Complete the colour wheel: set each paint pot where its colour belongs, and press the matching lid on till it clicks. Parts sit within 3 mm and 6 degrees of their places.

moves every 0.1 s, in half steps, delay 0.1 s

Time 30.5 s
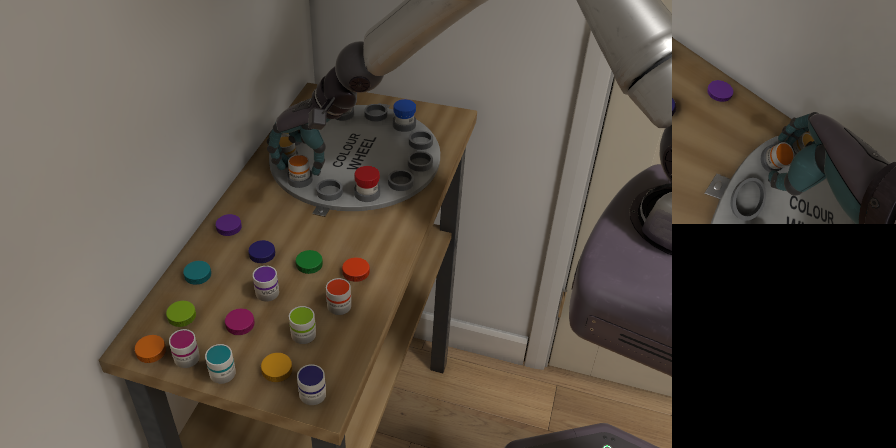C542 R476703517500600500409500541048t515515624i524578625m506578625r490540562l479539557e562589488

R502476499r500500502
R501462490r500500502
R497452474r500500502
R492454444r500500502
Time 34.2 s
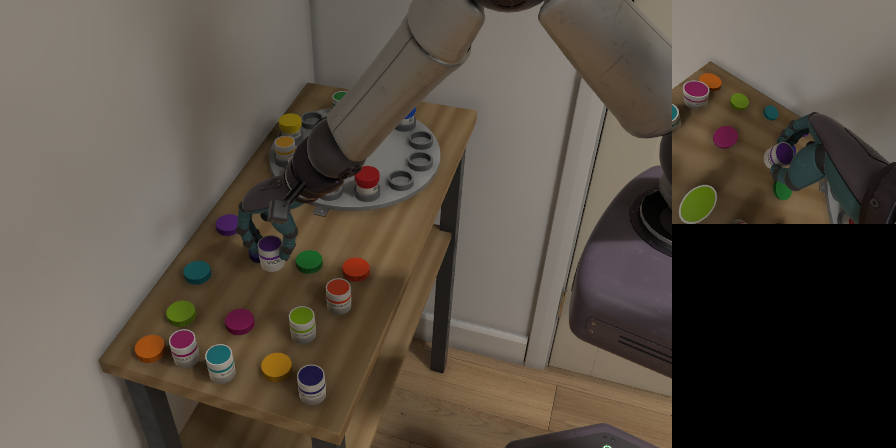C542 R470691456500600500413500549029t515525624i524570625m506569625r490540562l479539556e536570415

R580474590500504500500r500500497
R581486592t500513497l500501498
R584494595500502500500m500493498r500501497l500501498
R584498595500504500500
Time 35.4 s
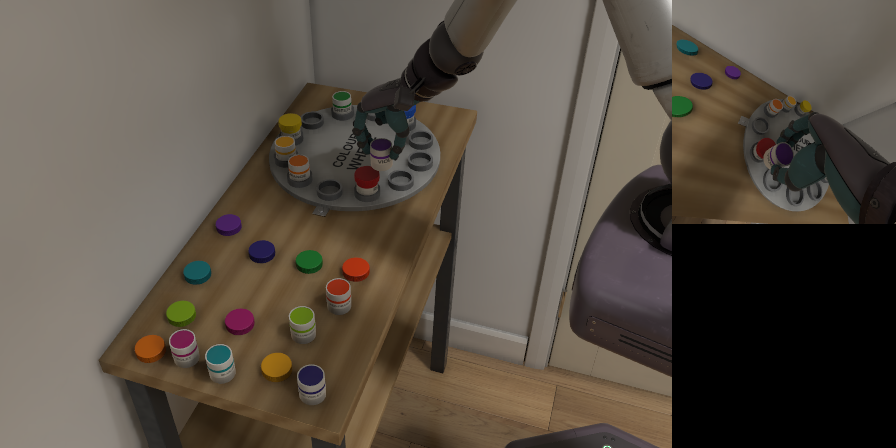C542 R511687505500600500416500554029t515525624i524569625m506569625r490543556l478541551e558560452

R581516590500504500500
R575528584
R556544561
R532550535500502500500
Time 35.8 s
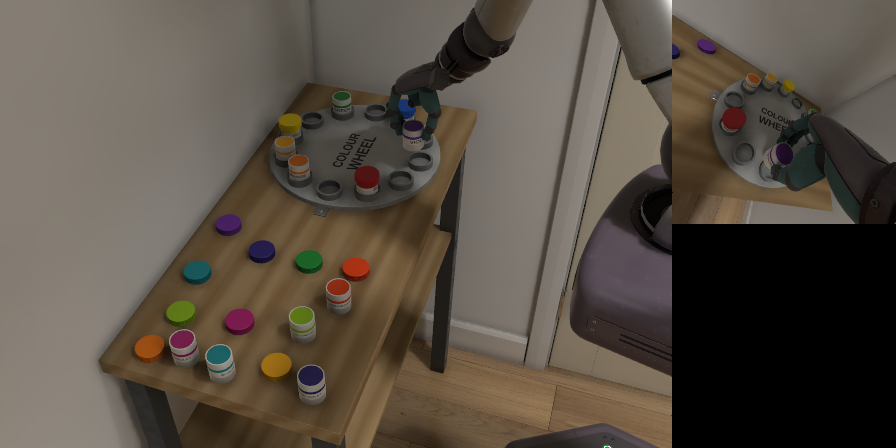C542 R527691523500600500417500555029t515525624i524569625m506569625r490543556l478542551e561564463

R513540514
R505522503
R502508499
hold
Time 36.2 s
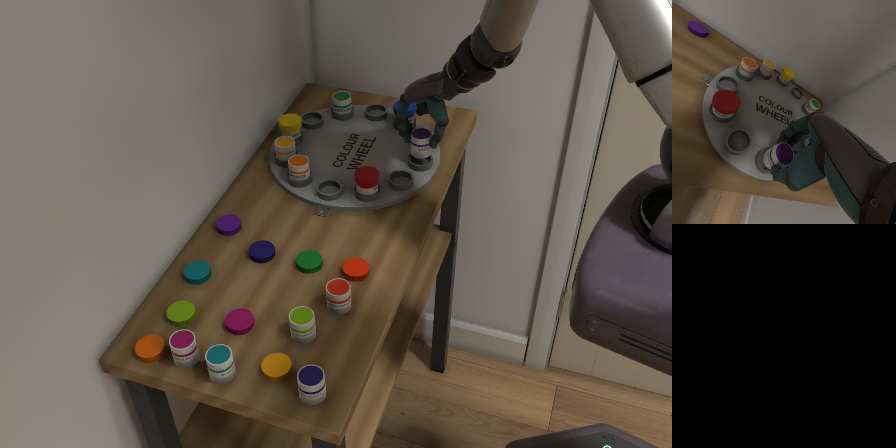C542 R529697526501600500417501556029t515525624i524569625m506569625r490543556l478542551e560569469

hold
hold
R499506498
R499514498
R499520498
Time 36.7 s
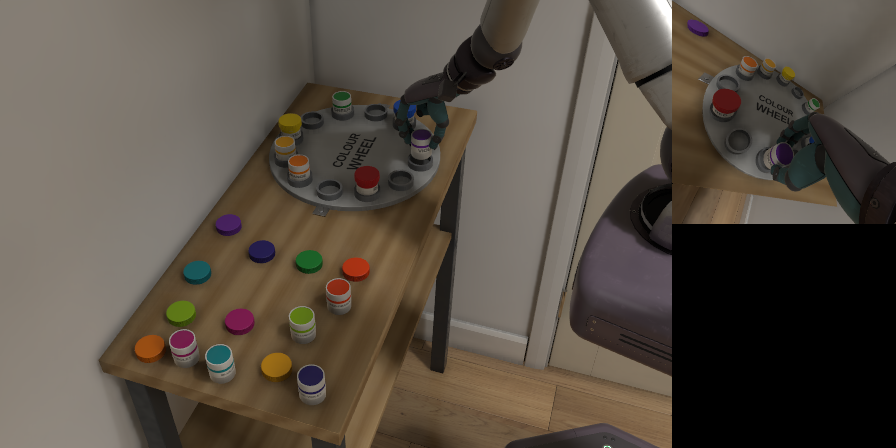C542 R529698526501600500417500556029t515525624i524569625m506569625r490543556l478542551e559570470

R500520500
R502520499
R502516499
R502510499
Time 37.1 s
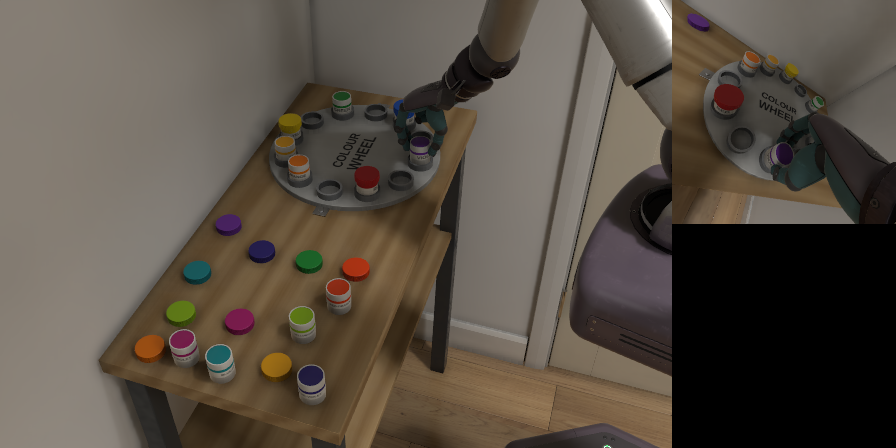C542 R529702526501600500417500556029t515525624i524569625m506569625r490543556l478542551e557573472

hold
hold
Rt500510498i500495499m500495498
Rt500503500i500498500m500498500
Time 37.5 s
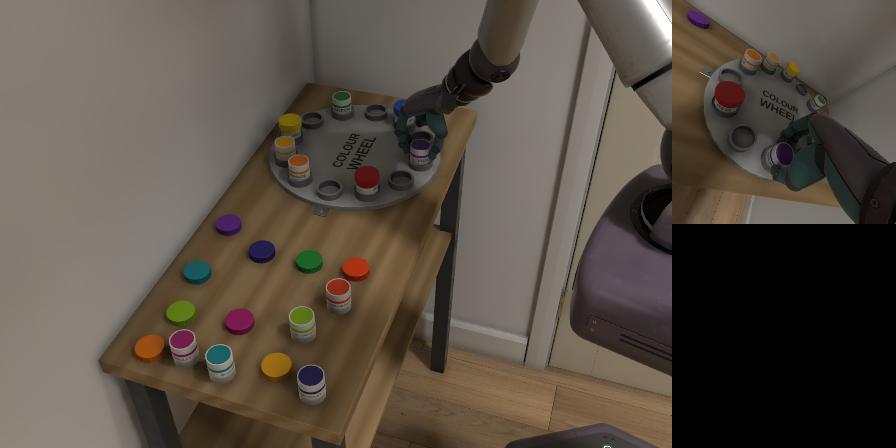C542 R529703526500600500417500556029t515525624i524569625m506569625r490543556l478542551e557574472

Rt500499500i500501500m500501500
Rt500497500i500504500m500503500
Rt500496500i500506500m500505500
Rt500491500i500509500m500510500r500498504l500499504
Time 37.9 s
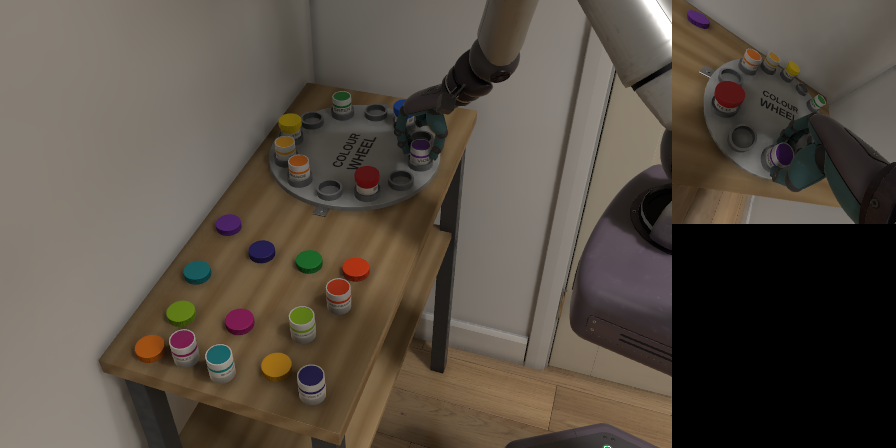C542 R529703526500600500417500556034t515522624i524571626m506571625r490543556l478542551e557574472

Rt500494500i500506500m500507500r500499504l500499503
Rr500498507l501498505
Rl500500503
Rr500500503l500501503
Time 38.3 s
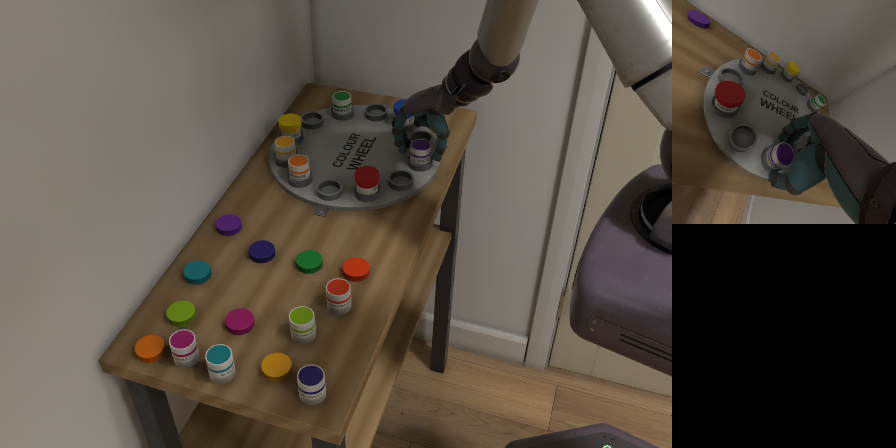C542 R529703526501600500417500556048t515515624i524578626m506579625r490541562l478540555e557574472

Rr500500502l500500503
Rr500500502l500500502
R501494498
R501484498r500500502l501499501
R501470496
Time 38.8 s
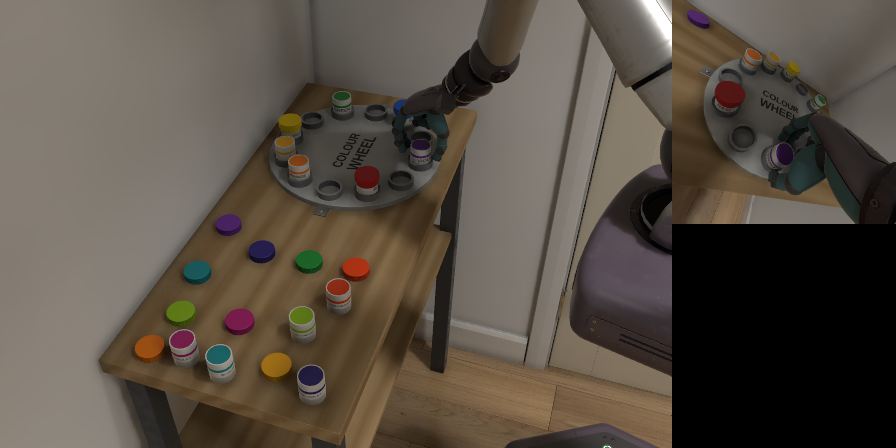C542 R529703526501600500417500556048t515515624i524579626m506579625r490541565l478540558e557573472

R495456486
R488446468
R472454435
R459468404500502500500
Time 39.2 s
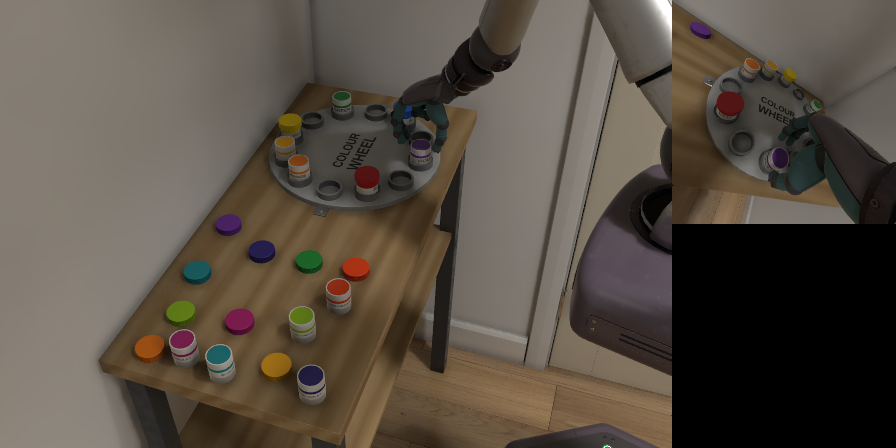C542 R528696523500600500417500556048t515515624i524579626m506579625r490541566l479539559e560568468

R450484385
R448492378500504500500
R448498378500504500500
R448500378500504500500e451492398
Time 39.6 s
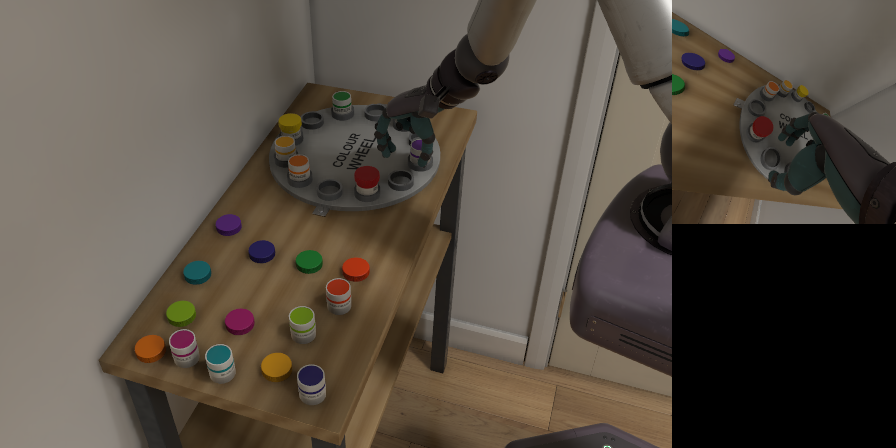C542 R520692505500600500418500557048t515515624i524579626m506579625r490541566l479539559e556562454

R450500379500504500500e453496390
R448498378500506500500e461500384
R447498380e469502382
R448500378499504502500e477508378
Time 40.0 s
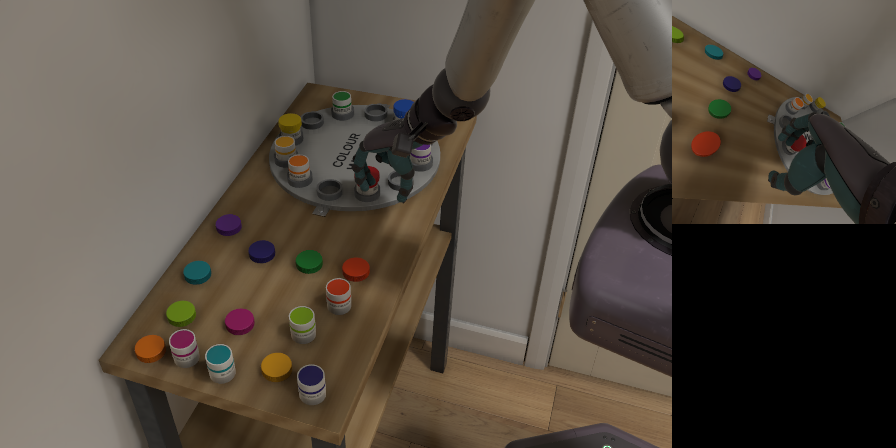C542 R510692483500600500420500559048t515515624i524579626m506579625r490541566l479539559e548560435

R448500378499504502500e482512373
R450502379500504500500e491516371
R449506381500504500500e495524372
R453514388e495534379
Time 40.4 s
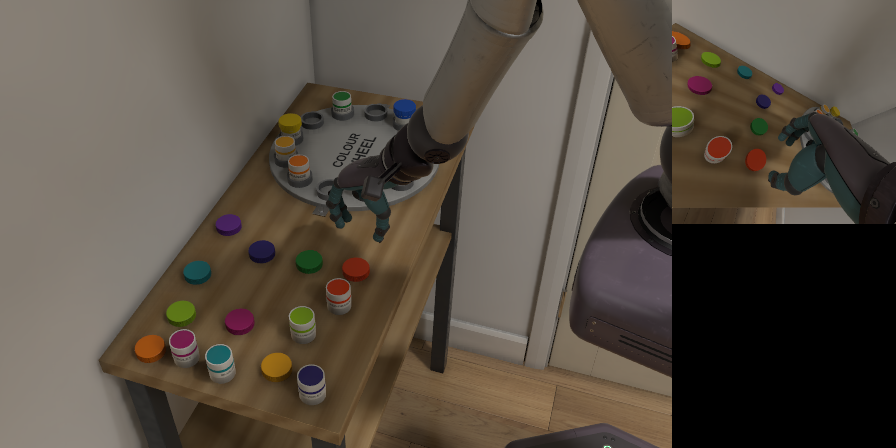C542 R500692461500600500421500562048t515515624i524579626m506579625r490541566l479539559e545562412

R465524416
R479530447
R490524477
hold
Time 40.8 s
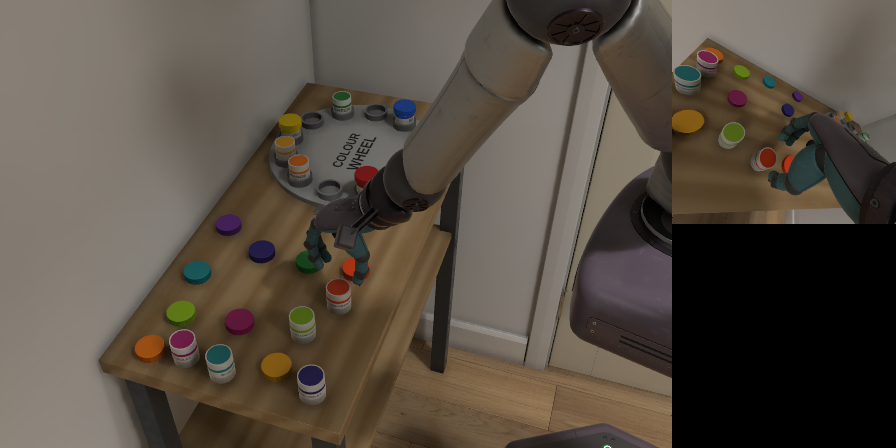C542 R493696444500600501422500563048t515515624i524579626m506579625r490541566l479539559e543568394

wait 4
R504498501
hold
R503498503
hold
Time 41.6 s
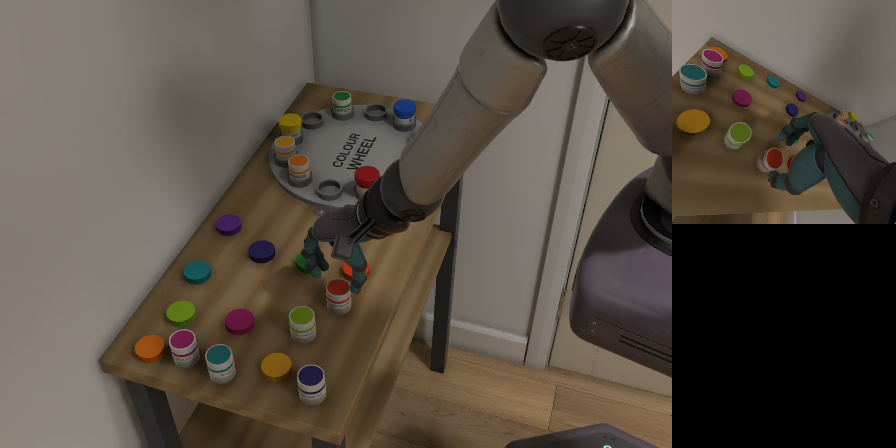C542 R492698443500600500422500563048t515515624i524579626m506579625r490541566l479539559e542570393

hold
hold
R502518501
R504536501t500506500i500494500m500494500
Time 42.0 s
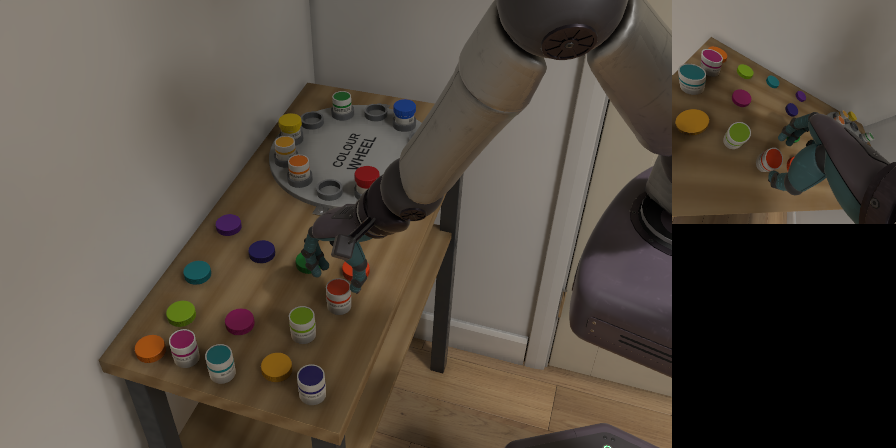C542 R492698443500600500422500563048t515515624i524579626m506579625r490541566l479539559e542570393

R504544501t500502500i500499500m500499500
R504534501t501507499i499497499m500497499r500500499l500500499
R502520501t500504500i500494500m501495500r500499500l500500501
Ri500495500m500495500
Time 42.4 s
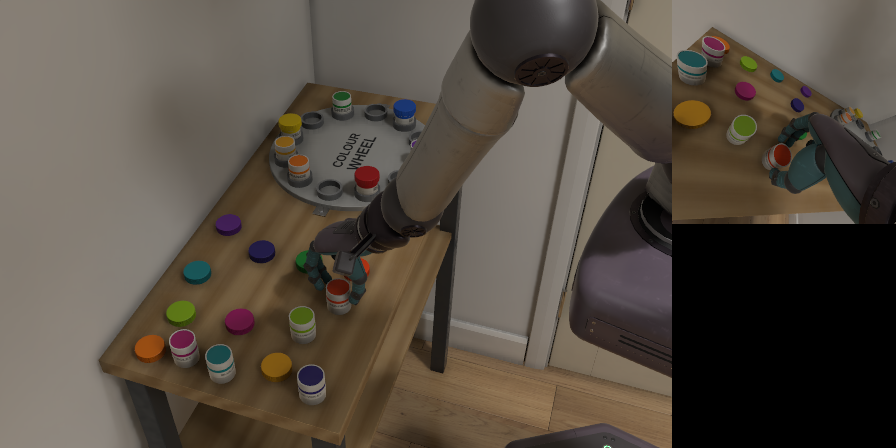C542 R493705443500600500422500563040t515520624i523575625m506575625r490540566l479539559e537575393

Rt500502500i500496500m500496500l500500501
Rt500503500i500496500m500495500
Rt500503500m500496500r500501500
R502494501t500501500i500499500m500499500
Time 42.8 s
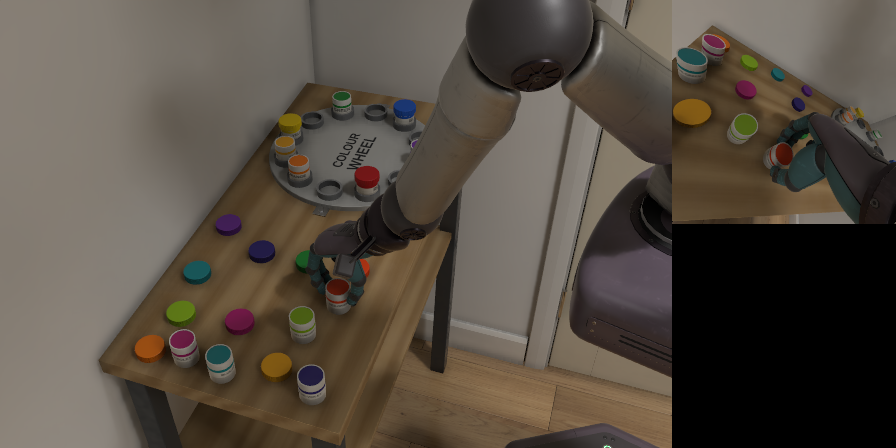C542 R493705443500600500422500563032t515523624i524570626m506569625r490540566l479539560e536576393

R503472503t500507499i499498499m500499499r500501498l500500498
R502446509500502500500t501513497i499496498m500496498r500500497l501500497
R500422529500506500500t501514497i499494499m500495498r500500497
R500414556500514500500t501514497i499492499m500493498r500500497l501501497
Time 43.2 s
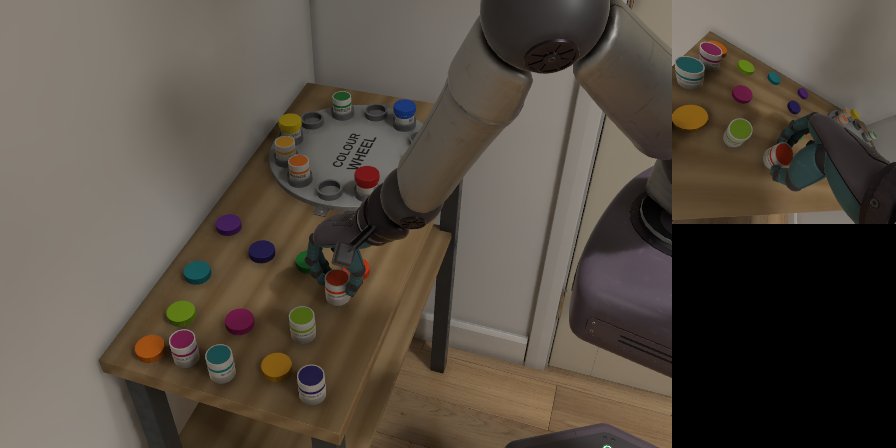C542 R492699444500600500422500563030t515524624i523570625m506569625r490540564l479539558e539572394

R498426586500522500500t501513497r500500497
R497448605500528500500r500500497l500500498
R495472619500530500500r500500497l500500498
R494486623500530500500
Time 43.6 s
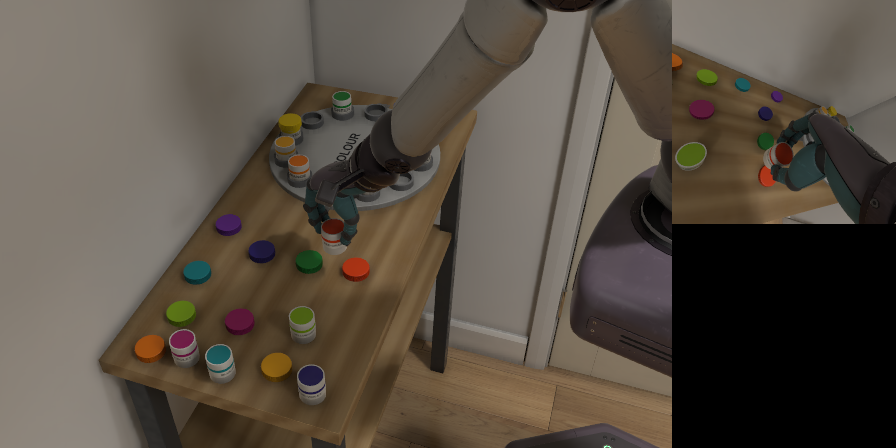C542 R492688457500600500430500572029t515525624i523569626m506569625r490540561l479540555e545564402

R494496625500530500500r500501497l500501498
R496498623500532500500
R496500623500532500500l500501498
R496504623500532500500r499501498l500501498
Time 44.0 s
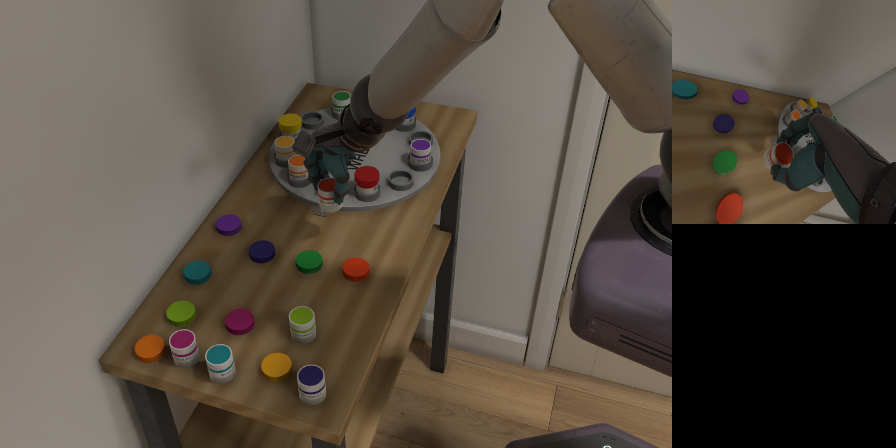C542 R490687482501600500448501585029t515525624i523569626m506569625r490541558l479541553e540566414

R497516621502532501500
R497530611502530501500
R497544580502526501500
R500550546501520502500
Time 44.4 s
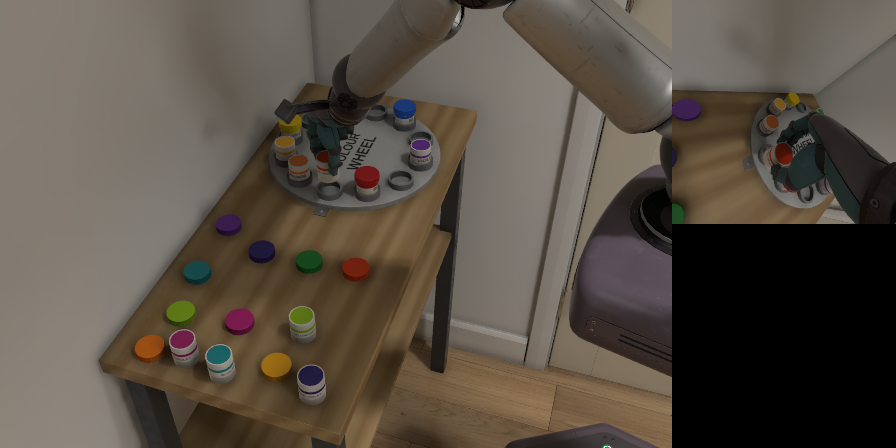C542 R489691504501600500465500594029t515525624i523569626m506569625r490542556l478542551e533574424

R502538517499512502500
R503520505500506500500
R501506502
R502502501
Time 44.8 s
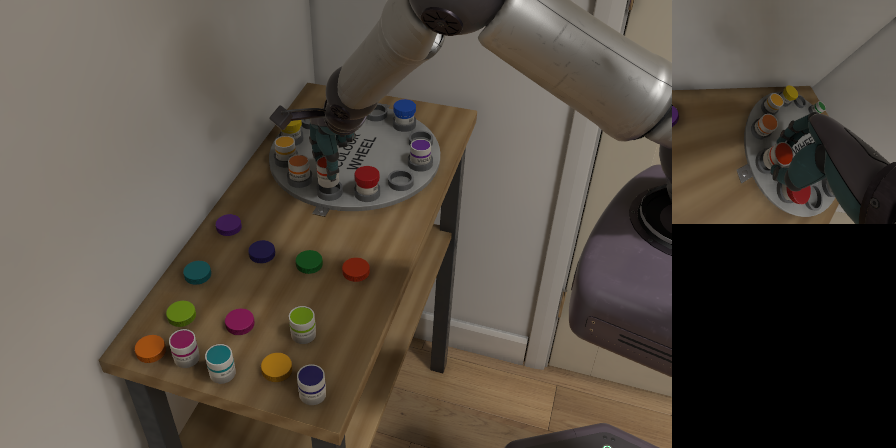C542 R489697507500600500472500596029t515525624i523569626m506569625r490542556l478542551e527581427

hold
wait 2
R504506499
R504516499
R504522499
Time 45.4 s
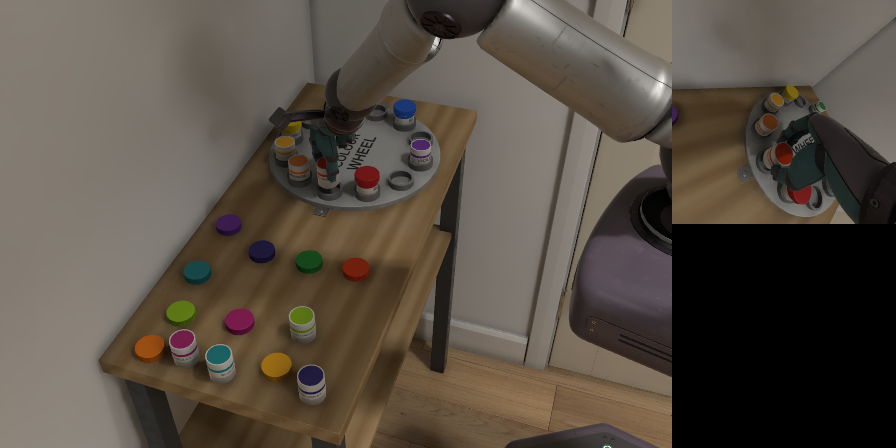C542 R488697507501600500472500596029t515525624i523569626m506569625r490542556l478542551e526582427

R504520501
R504518501
R502516501
hold
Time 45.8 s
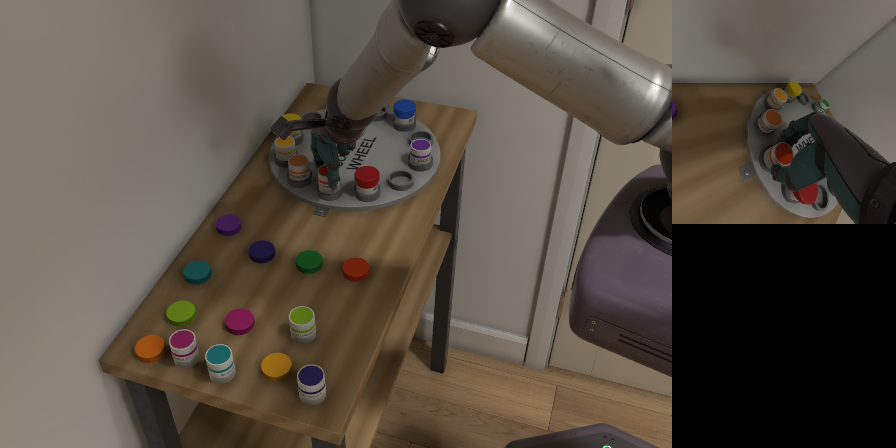C542 R489701507501600500472500596029t515525624i523569626m506569625r490542556l478542551e525585427

hold
R502500501
hold
hold
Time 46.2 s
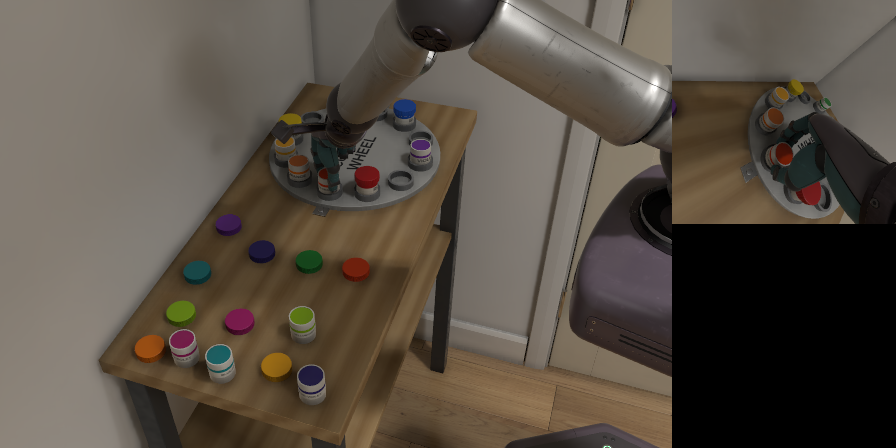C542 R489703507500600500472500596029t515525624i523569626m506569625r490542556l478542551e524586427

Rt500507499i500496499m500497499
Rt500501500i500500501m500499500
Rt500498500i500502500m500502500
Rt500496500i500504500m500504500
Rt500492500i500510499m500509500r500499502l500499501
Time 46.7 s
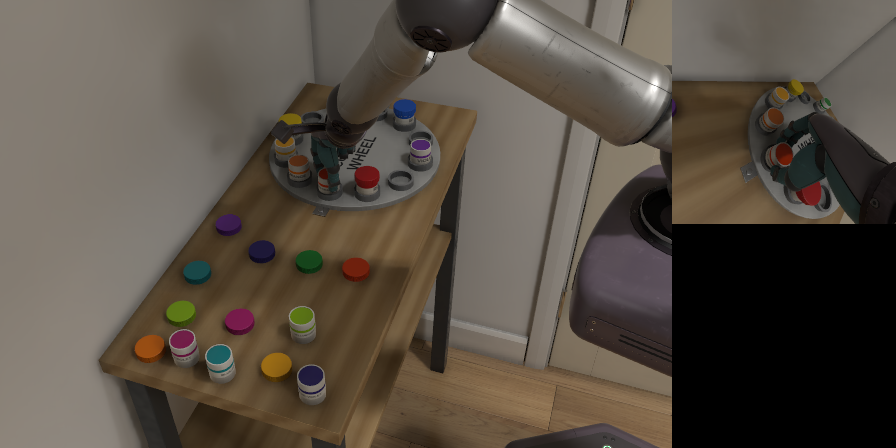C542 R489703507501600500472500596031t515523624i524570626m506569625r490542556l478542551e524586427

R502498501t500492500i500508499m500509500r501497503l500499503
Rt500495500m500505500r500499506l500499503
Rt500499500i500501500l501499506
Rr500500503
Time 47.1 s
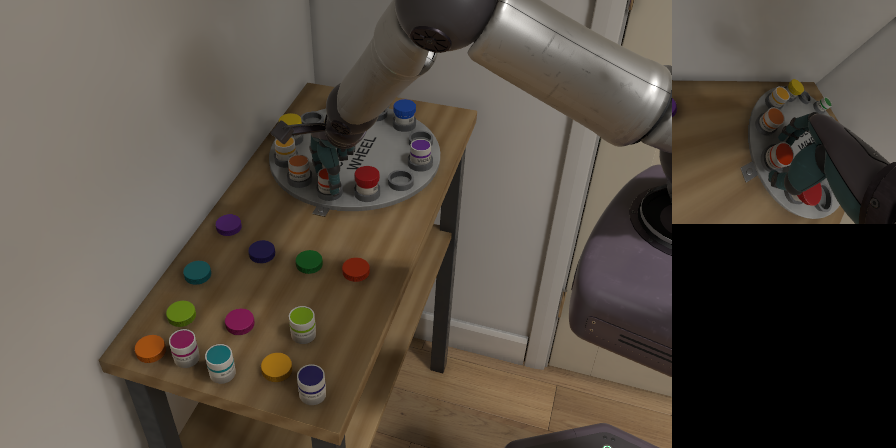C542 R489703507501600500472500596048t515516624i524579625m506578625r490540559l478541553e524586427

Ri500499500r500500502l500500503
R504490501r500500502l500500502
R504478501r500500502
R502460494r500500502
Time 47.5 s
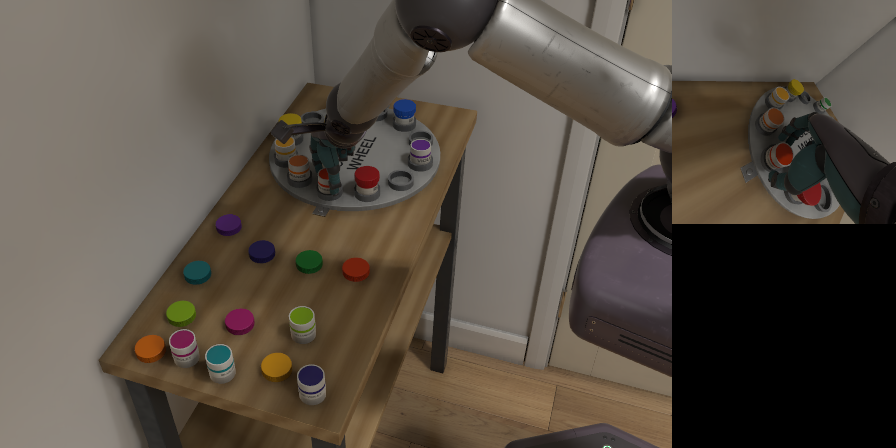C542 R489703507501600500472500596048t515515624i524578625m506578625r490540563l478540558e524586427

R500446484r500500502l501499501
R497446456500496500500
R493462417500488500500
R489478387500478500500
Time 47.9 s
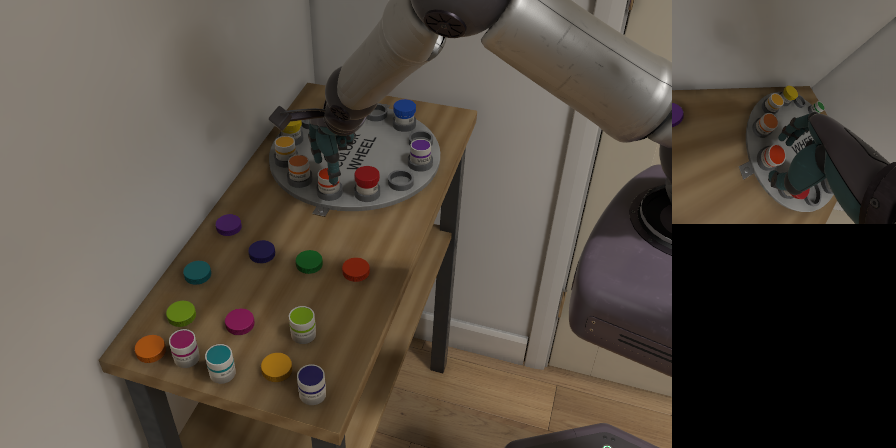C542 R488695504500600500472500596048t515516624i524578625m506578625r490540566l479539560e528580423

R487490372500466500500
R488496368500460500500
R488500368499458502500
R486500368499456502500
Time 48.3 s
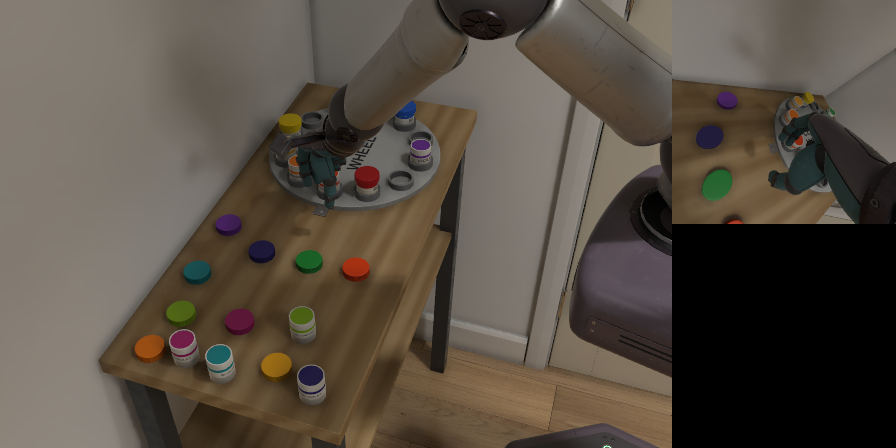C542 R486692482500600500455500589048t515516624i524578625m506578625r490540566l479539560e533574410

R486500368500456500500
R486498368498456499500
R488500368498458499500
R487502370498462499500
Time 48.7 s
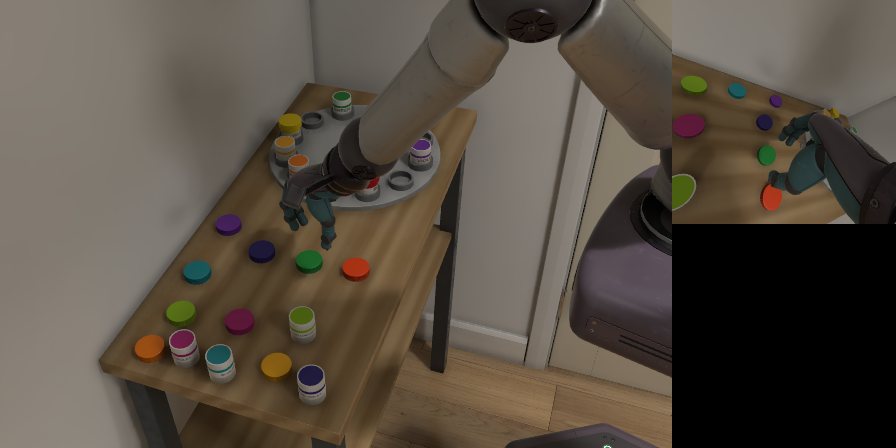C542 R483692461500600501435499576048t515516624i524578625m506578625r490540566l479539560e539570401

R489510371500468500500
R490520392500476500500
R494530424
R498528460
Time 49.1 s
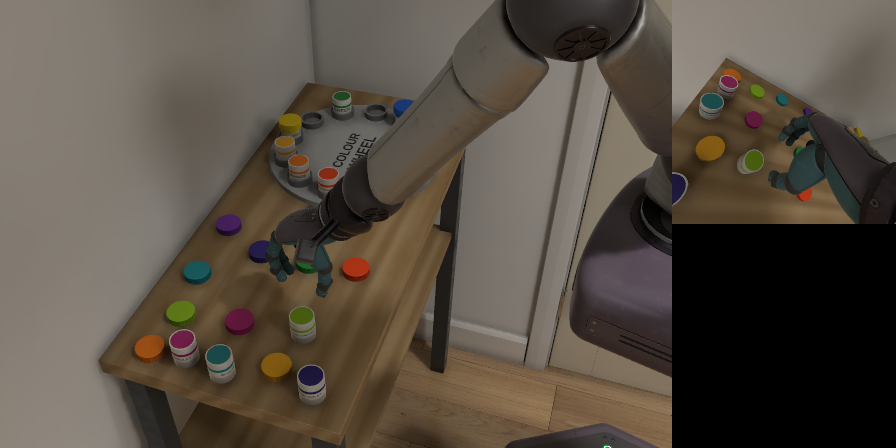C542 R480694435500600501418500557048t515516624i524578625m506578625r490540566l479539560e544570390

R500516484
R501504496
hold
hold
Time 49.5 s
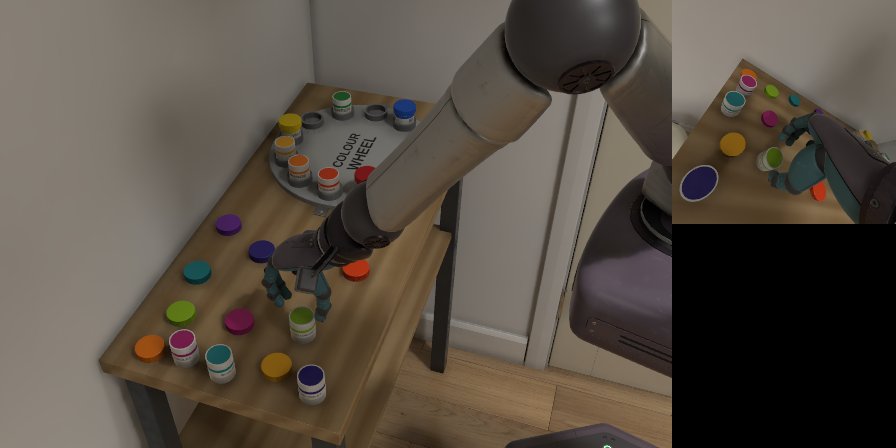C542 R480698430500600500417500556048t515516624i524578625m506578625r490540566l479539560e543573386

R502518501
R502536501t500506500i500494500m500494500
R502544501t500502500i500499500m500499500
R502534501t501507499i500497500m500497499r500500499l500500499
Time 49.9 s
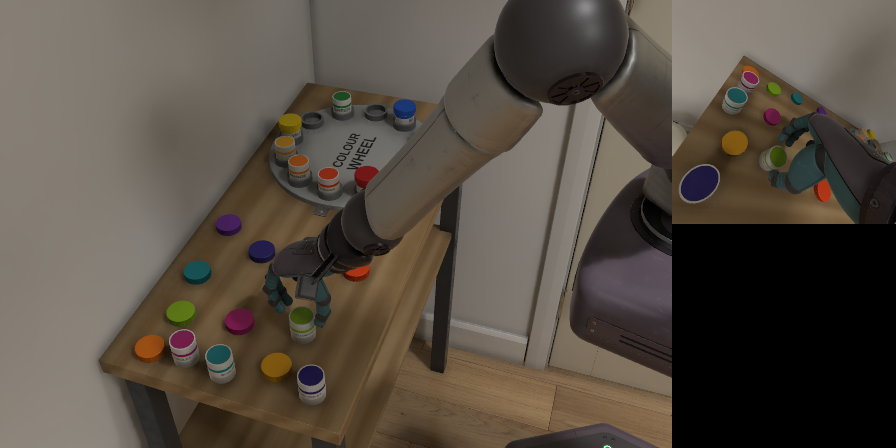C542 R480701430500600500417500556045t515517624i524577625m506577625r490540566l479539560e541575386

R502518501t500504500i500496500m500495500r500501500
R504508501m500496500
Rt500503500i500496500m500496500r500500501
Rt500503500i500496500m500496500
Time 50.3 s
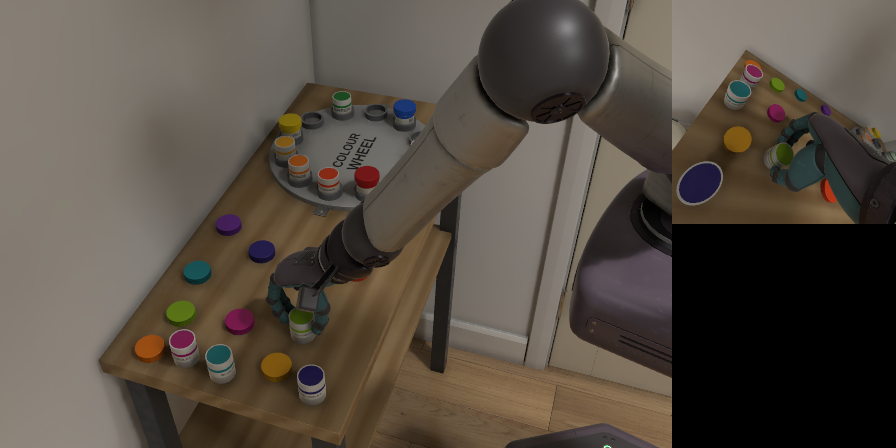C542 R480705430500600500417500556034t515522624i524571625m506572625r490541566l479539559e538579385

Rt500501500i499500500m500499500
R502492501t500506499i500498500m500498500r500500498
R501468504t501512497i499496499m500496498r500500497l500500497
R501438511t501514497i500494499m500495498r500500497l501500497
R502416538t501513497i499492498m500493498r500500497
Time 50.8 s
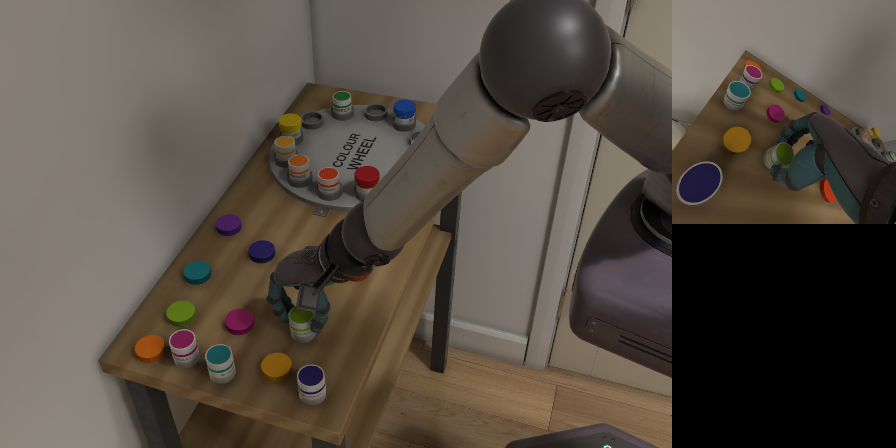C542 R480704430500600500417500556031t515525624i524570625m506570625r490540565l479539558e539578385

R503412567500502500500r500500497l501501497
R504430600500504500500r500500497
R504454617500504500500i499493499r500500497l500500498
R503476627499504502500r500500497l500500498
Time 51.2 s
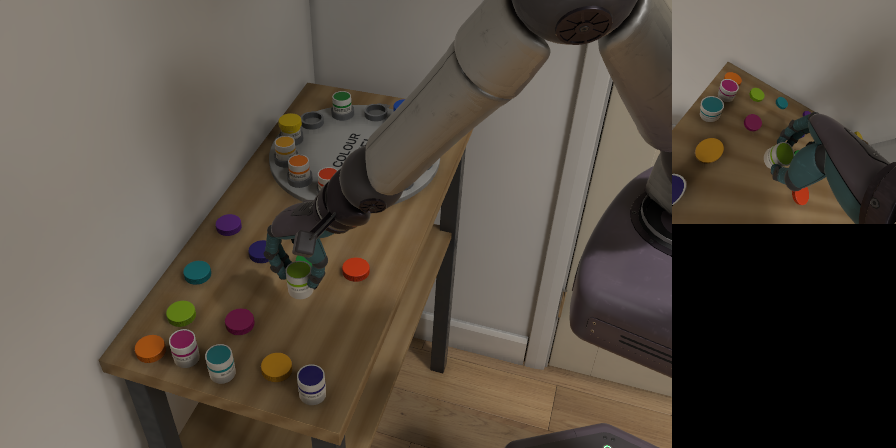C542 R480690440500600500418500557029t515525624i524570625m506570625r490540561l479540554e545566397

R502490631499506502500
R504496633
R502498633500504500500r500501498l500501499
R503498635500506500500
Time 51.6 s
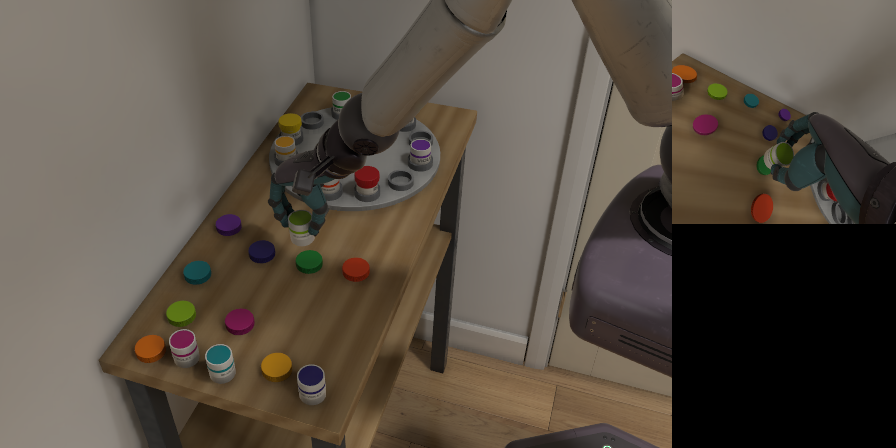C542 R480687464500600500419500559029t515525624i524570625m506570625r490540558l479540553e543563419

R504498633
R506498634500506500500r499501499l500501499
R504496633
R503496635499506502500
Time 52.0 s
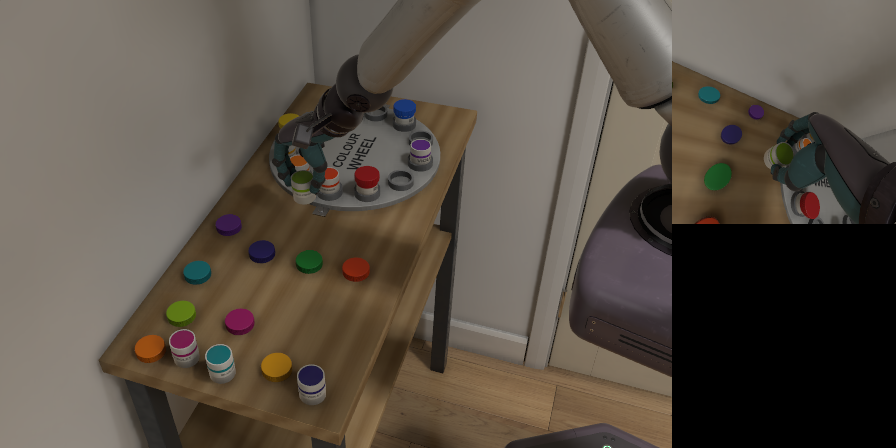C542 R480687488501600500421501562029t515525624i524569625m506570625r490541557l479541551e545565441

R504498633499506502500m500493498r500502499
R504498633501506502500e539538610
R504498633502504501500e540546606
R506498634502506501500
